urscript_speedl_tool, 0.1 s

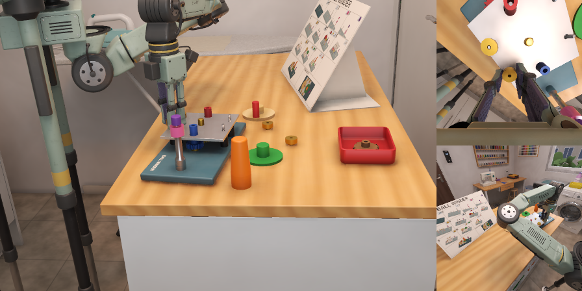R -131 392 1083, 0 100 0, 66 0 -75, 26. Base. Camera 473, -3 40 92, 100 6 0

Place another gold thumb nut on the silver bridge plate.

speedl(in_tool([0.001, 0.003, 0.004, 0.00, 0.00, 0.00]), a=5)
rq_move(216)
set_base([0.000, 0.000, 0.00])
